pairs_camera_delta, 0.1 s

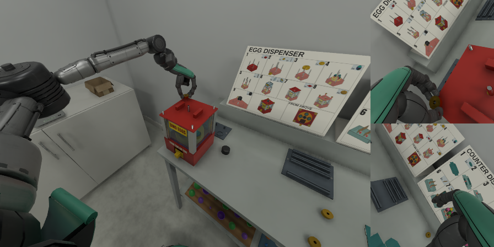R 580 82 197, 4 76 65, 16 -65 75, 96, tips 15 -12 123, 24 106 124, 6 106 126, -10 41 66, -22 39 60. L 4 -126 579, 2 77 64, -92 26 -30, 18, tips 16 -28 124, 23 -61 125, 6 -62 124, -10 -41 58, -21 -40 53. Base. Head 25 34. Camera 1307, -5 -76 -65

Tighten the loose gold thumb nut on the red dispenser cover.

R: position x=+1 y=+0 z=+1 rotation rx=-0.1 ry=+0.0 rz=+0.0 grip=-1 thumb thumb_x=+0 thumb_y=+0 thumb_z=+0 index index_x=+0 index_y=+0 index_z=+0 middle middle_x=+0 middle_y=+0 middle_z=+0 ring ring_x=+0 ring_y=+0 ring_z=-1 little little_x=+0 little_y=+0 little_z=+0 | L: position x=+4 y=-1 z=+0 rotation rx=+0.3 ry=+21.3 rz=+16.7 grip=-15 thumb thumb_x=-1 thumb_y=-14 thumb_z=-4 index index_x=+0 index_y=+3 index_z=-1 middle middle_x=+0 middle_y=+4 middle_z=-2 ring ring_x=+0 ring_y=-1 ring_z=-1 little little_x=+0 little_y=+0 little_z=-1 | base forward=+0 left=+0 turn_left=+0.0 | head pan=-0.1 tilt=+0.0
